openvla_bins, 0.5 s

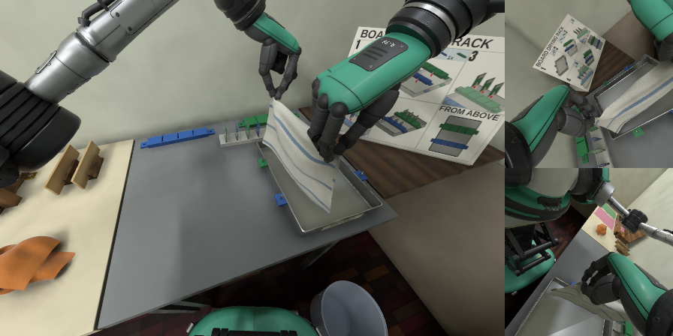R 118 -26 251, 0 65 76, -95 23 -20, 0, tips 18 39 123, 23 55 124, 4 45 125, -10 43 56, -22 42 51. L 53 -170 374, 0 65 76, -95 23 -20, 0, tips 13 -40 122, 25 -48 125, 5 -54 123, -10 -43 56, -22 -42 51. Base. Head 1 32. Camera 371, -1 -65 -76

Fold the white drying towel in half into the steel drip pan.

124 130 130 128 128 128 0 128 128 128 128 128 128 128 128 128 128 128 128 128 128 128 129 130 131 128 128 128 0 128 128 128 128 128 128 128 128 128 128 128 128 128 128 128 128 128 128 128 128
